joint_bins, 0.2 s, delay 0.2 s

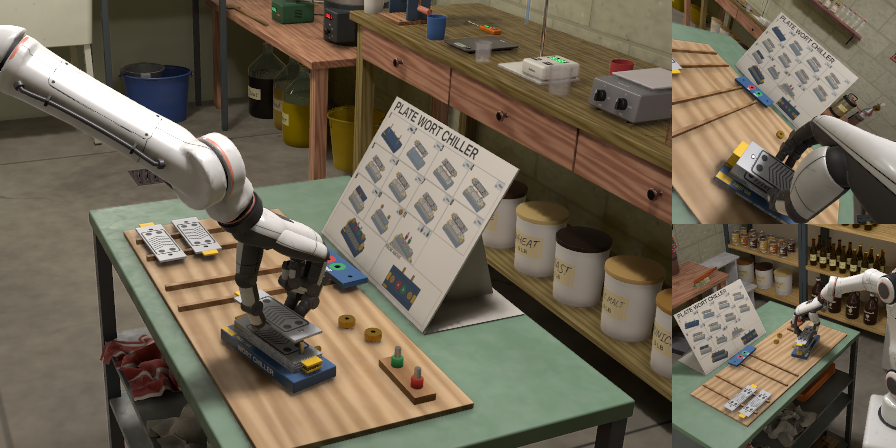R joints 48 13 106 28 45 -80, 525 -363 96, 0 1 -100, 99 -12 -1, 45, tips 22 33 176, 34 99 178, 9 99 178, -15 61 80, -31 60 73. Torso joints 459. Base. Camera -363 -1322 806, 66 63 -40, 70 -72 3

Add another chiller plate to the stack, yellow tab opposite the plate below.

128 129 129 130 126 126 56 128 128 128 128 128 128 128 128 128 128 128 128 128 128 128 128 128 128 128
